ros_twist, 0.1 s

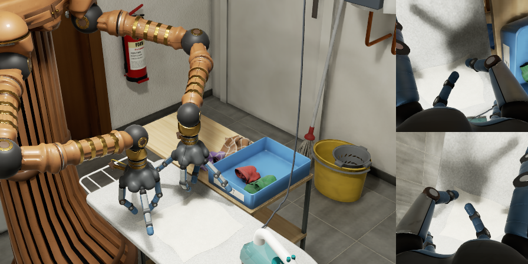R 543 -278 938, 0 0 -100, 80 60 0, 27, tips 0 -24 179, 144 0 160, 0 23 179, -145 0 159. L 649 -92 939, 0 0 -100, 5 100 0, 28, tips 0 24 179, 145 0 159, 0 -24 179, -146 0 158. Base. Camera 1269 -1575 2124, -32 80 -52, 93 36 -2

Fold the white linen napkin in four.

right_twist: {linear: {x: 0.022, y: -0.003, z: -0.051}, angular: {x: 0.00, y: 0.00, z: -0.08}}
right_gripper: {position: 0.028}
right_thumb: {thumb_x: 0.000, thumb_y: 0.000, thumb_z: 0.000}
right_index: {index_x: 0.000, index_y: 0.000, index_z: 0.000}
right_middle: {middle_x: 0.000, middle_y: 0.000, middle_z: 0.000}
right_ring: {ring_x: 0.000, ring_y: 0.000, ring_z: 0.000}
left_twist: {linear: {x: 0.013, y: -0.020, z: -0.038}, angular: {x: 0.00, y: 0.00, z: 0.09}}
left_gripper: {position: 0.028}
left_thumb: {thumb_x: 0.000, thumb_y: 0.000, thumb_z: 0.000}
left_index: {index_x: 0.000, index_y: 0.000, index_z: 0.000}
left_middle: {middle_x: 0.000, middle_y: 0.000, middle_z: 0.000}
left_ring: {ring_x: 0.000, ring_y: 0.000, ring_z: 0.000}
cmd_vel: {linear: {x: 0.000, y: 0.000}, angular: {z: 0.00}}
